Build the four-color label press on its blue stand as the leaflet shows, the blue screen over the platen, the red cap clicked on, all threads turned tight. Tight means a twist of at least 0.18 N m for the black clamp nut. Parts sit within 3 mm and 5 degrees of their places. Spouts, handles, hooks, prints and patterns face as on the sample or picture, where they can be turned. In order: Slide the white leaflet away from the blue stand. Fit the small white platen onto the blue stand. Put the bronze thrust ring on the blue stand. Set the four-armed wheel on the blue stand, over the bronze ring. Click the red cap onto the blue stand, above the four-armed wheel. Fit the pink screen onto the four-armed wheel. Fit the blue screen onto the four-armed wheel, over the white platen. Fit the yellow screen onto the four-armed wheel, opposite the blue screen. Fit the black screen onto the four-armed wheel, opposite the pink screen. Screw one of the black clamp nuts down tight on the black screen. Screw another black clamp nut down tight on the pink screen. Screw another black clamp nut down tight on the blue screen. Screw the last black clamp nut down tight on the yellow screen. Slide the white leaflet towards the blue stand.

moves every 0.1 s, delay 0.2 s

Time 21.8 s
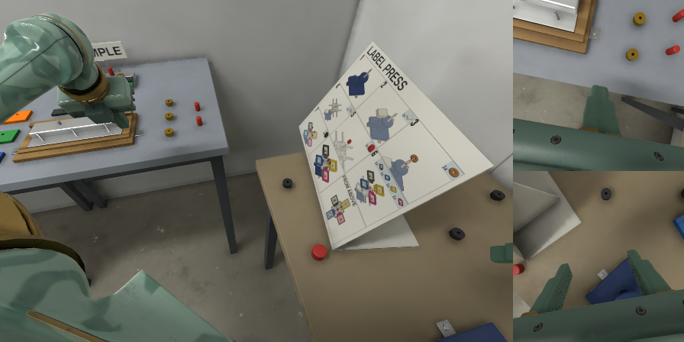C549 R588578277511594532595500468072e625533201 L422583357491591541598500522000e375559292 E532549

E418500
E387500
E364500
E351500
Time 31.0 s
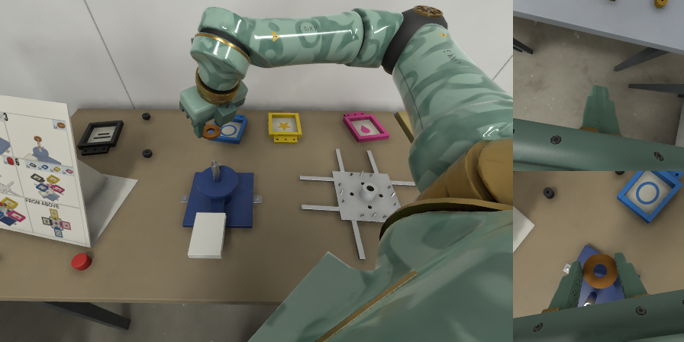C549 R472580349472590533576500565042e557535347 L355583193458591502505500600000e406559130 E457549

R504504477
R502503486
R501502493
hold
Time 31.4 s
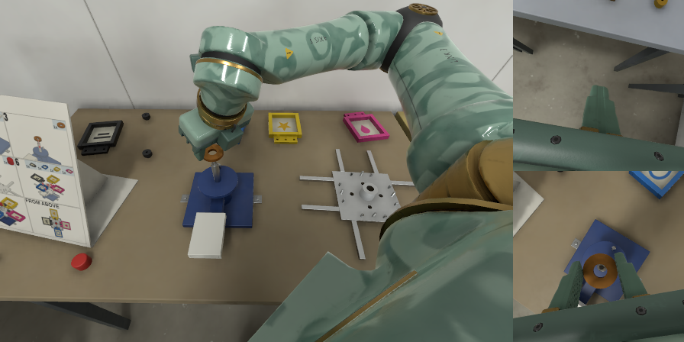C549 R474581334471590531574500567042e555535348 L355583193458591502505500600000e406559130 E457549

hold
hold
R500500501
R500502502
R500503503
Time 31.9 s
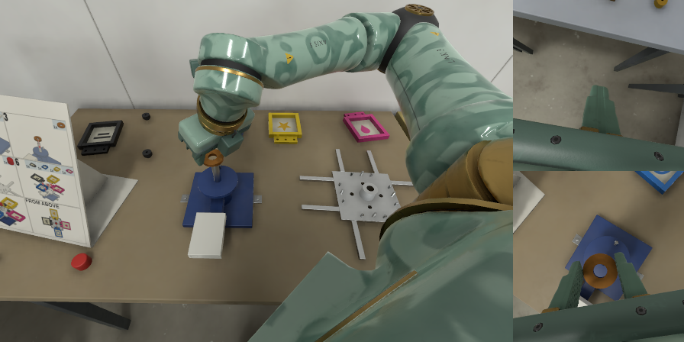C549 R474581333471591531574500567042e554535348 L355583193458591502505500600000e406559130 E457549

R500503503
R500503503
R500503503
R500503503500499501500
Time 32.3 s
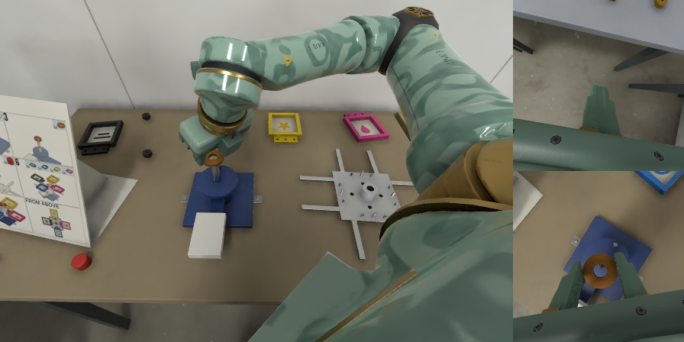C549 R474583334471591531574500567042e555536348 L355583193458591502505500600000e406559130 E457549

R500503503e503498499
R500503502e500498499
R500504501
R500505500
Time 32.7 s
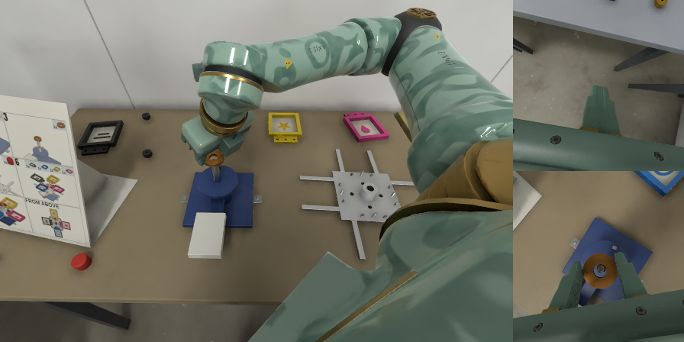C549 R474585335470590531574501568042e556536348 L355583193458591502505500600000e406559130 E457549

R500505500
R500505500
R501505499
R501505499
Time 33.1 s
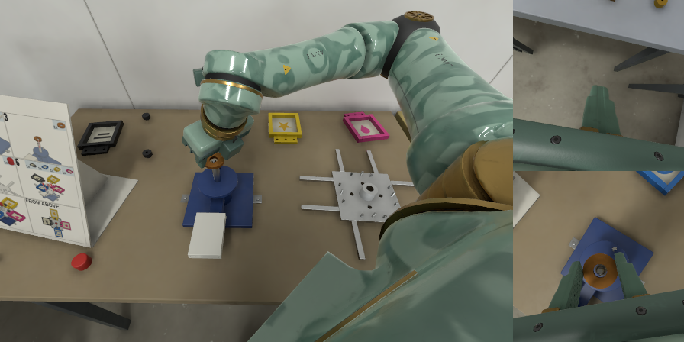C549 R473587336470590531574501568042e556537348 L355583193458591502505500600000e406559130 E457549

R500505500
R500505500
R500505500
R501505499
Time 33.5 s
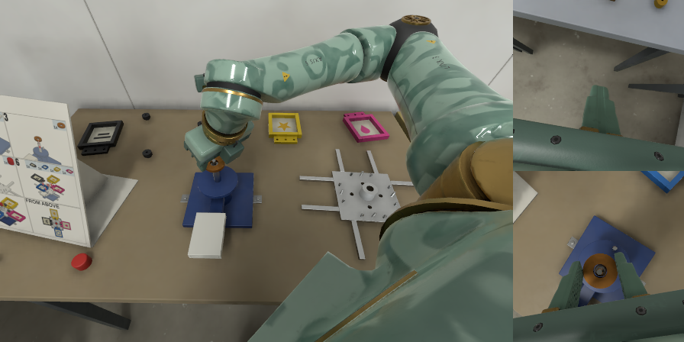C549 R474589336470590531574501568042e556539348 L355583193458591502505500600000e406559130 E457549

R500505499
R500505500
R500505500
R501505500
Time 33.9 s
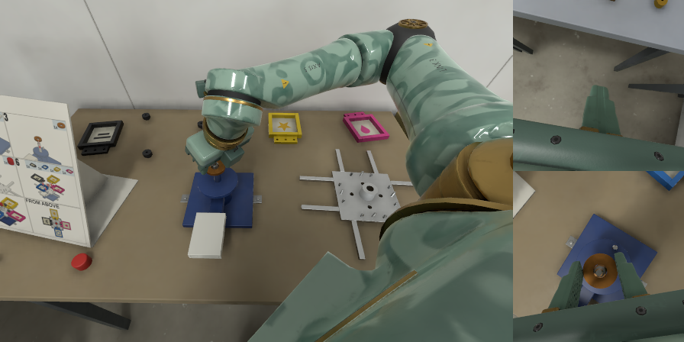C549 R473592335471590531574501568042e556540348 L355583193458591502505500600000e406559130 E457549

R501505500
R500505500
R500505499
R500505499
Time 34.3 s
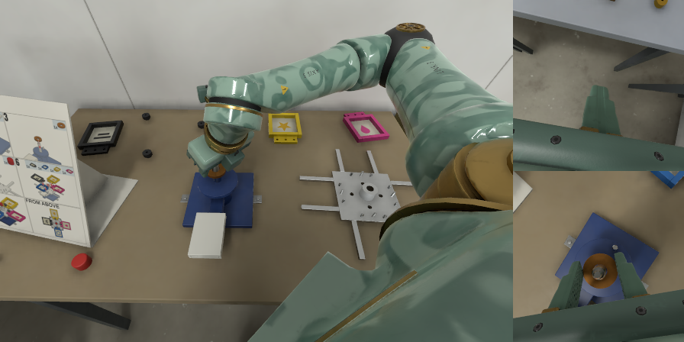C549 R474594336470590531574501568042e556541348 L355583193458591502505500600000e406559130 E457549

R500505500
R500505500
R501505500
R501505500
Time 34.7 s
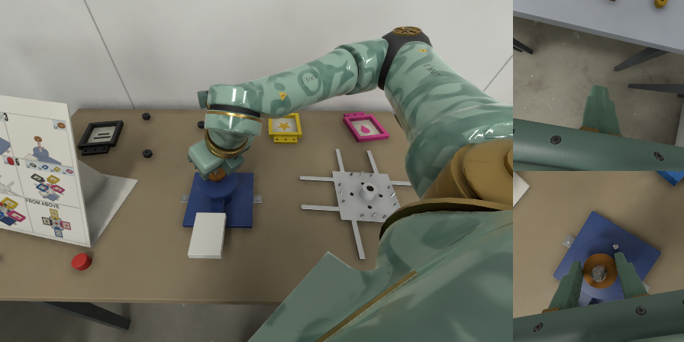C549 R473597336471590531574501568042e556542348 L355583193458591502505500600000e406559130 E457549

R500505500
R500505499
R500505499
R500505499
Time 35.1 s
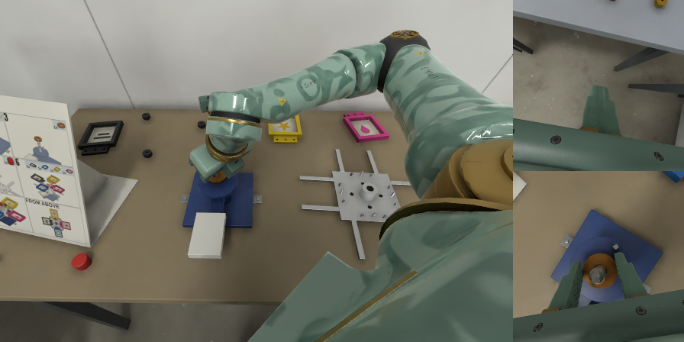C549 R473599336471590531574501568042e556544347 L355583193458591502505500600000e406559130 E457549

R500505500
R501504500
R501502500
hold
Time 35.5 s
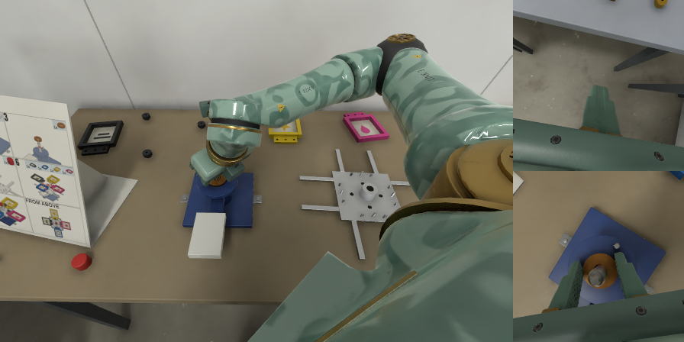C549 R473602336471590531574501568042e555545347 L355583193458591502505500600000e406559130 E457549

hold
R500500499500500500514
hold
R500499500
hold
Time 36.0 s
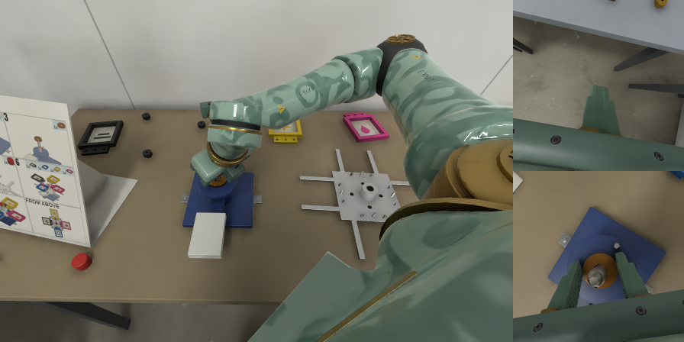C549 R473602335471590531574501568056e555545347 L355583193458591502505500600000e406559130 E457549

hold
hold
R501491500
R502480500
R504465502
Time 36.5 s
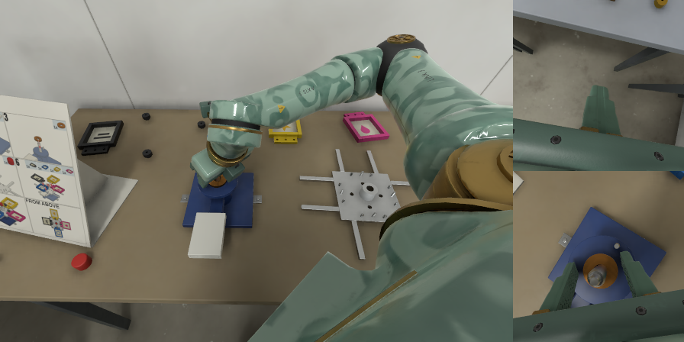C549 R474601336471590531574501568056e556545347 L355583193458591502505500600000e406559130 E457549

R508453505500500499508
R519449510500499499500
R530450516499498499500
R542461523499497499500
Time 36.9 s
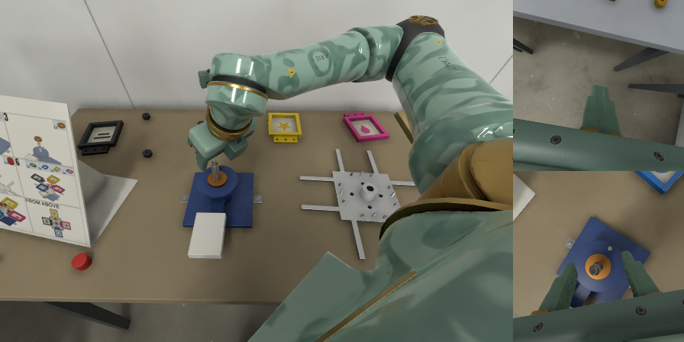C549 R476585337471590531573500568064e558539347 L355583193458591502505500600000e406559130 E457549

R550473528499497499500
R555485529499497498500
R557494528499496498500
R560502522499496498500
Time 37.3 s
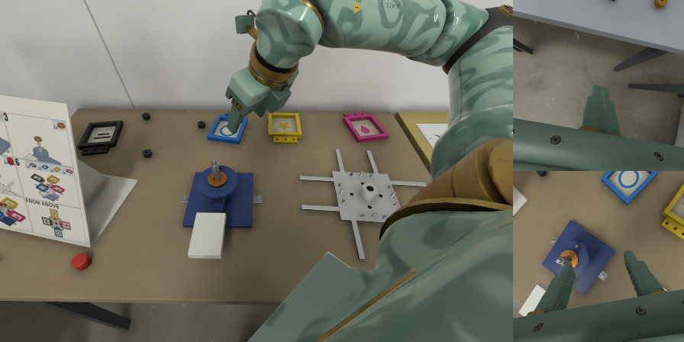C549 R495570347470591528570501571064e579534340 L355583193458591502505500600000e406559130 E457549

R563509515499496498500
R562517505499496498500e545514449
R559524496499496498500e540517445
R554529486499497499500
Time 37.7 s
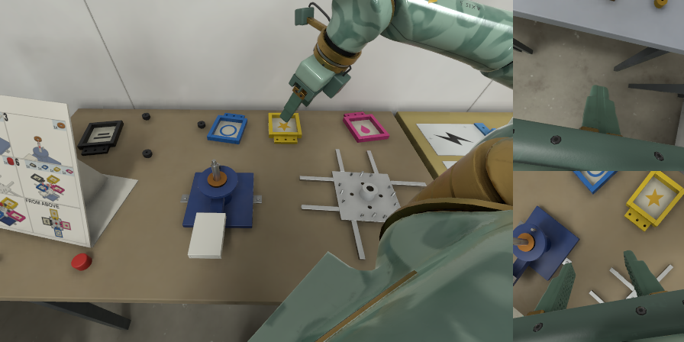C549 R521572355470592525565500576064e602537322 L355583193458591502505500600000e406559130 E457549

R551533479499497499500
R548536475499497498500
R545536474500497498500e514506438
R543535474499497499500e508506441
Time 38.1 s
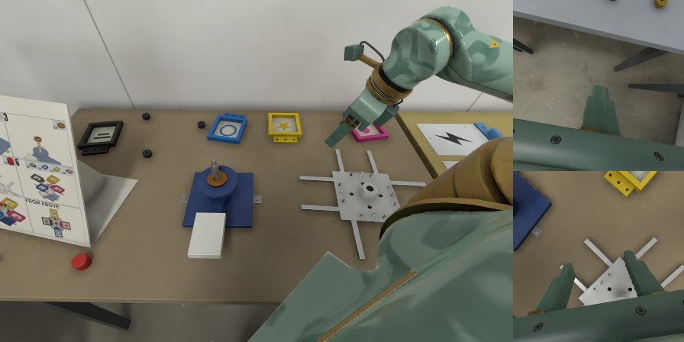C549 R544585348470593522561501579064e616543296 L355583193458591502505500600000e406559130 E457549

R541533475499497499500e503504446
R535528479e500501456
R527522483500499499500e498499467
R518515489499499499500e499495482
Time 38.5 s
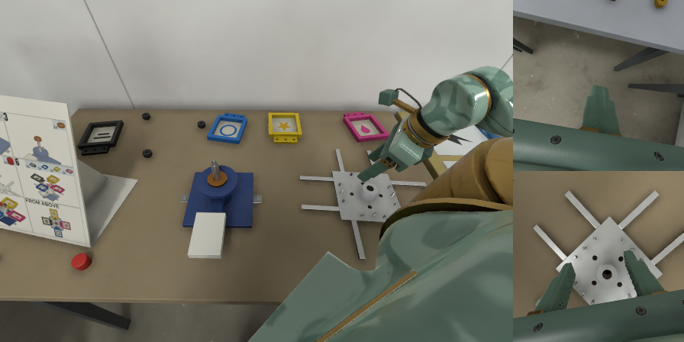C549 R562600337471593520558500582064e621545270 L355583193458591502505500600000e406559130 E457549

R511509493499499499500e499493493
R505504497e500494497
R502501499
hold
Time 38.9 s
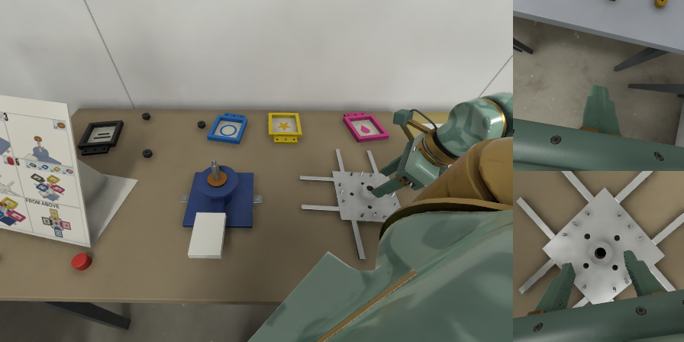C549 R569606333471594519556500583064e620544260 L355583193458591502505500600000e406559130 E457549

hold
R498507502e501497507
R496515505e502493514
R494522506e502491520
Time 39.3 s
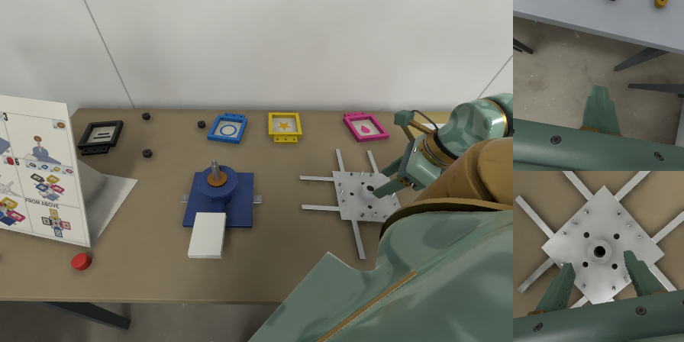C549 R570606333472594519556500583064e620543260 L356583193458591502505500600000e406559130 E457549

R494524506e501496521
R494519504
R496513502
R498506501
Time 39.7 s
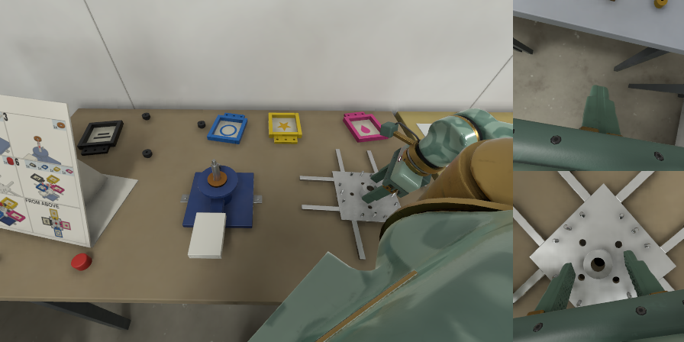C549 R567616336472594519556500583064e621540268 L355583193458591502505500600000e406559130 E457549

hold
hold
R500499500500500500460
R500499500500500500460
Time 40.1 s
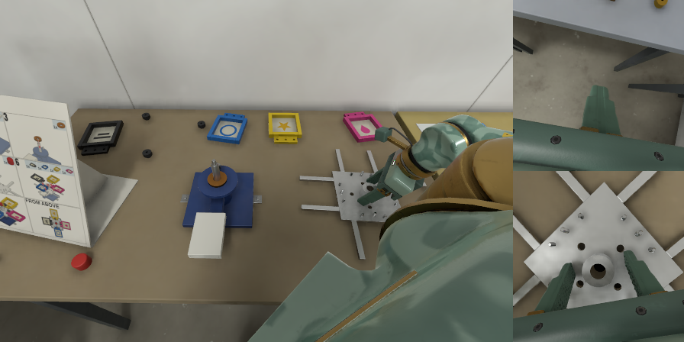C549 R566619336472594519556500583064e621542270 L355583193458591502505500600000e406559130 E457549

R500500500500500500460
R500500500500500500490
R500499500500500500490
R500492500500500500490
R499483500
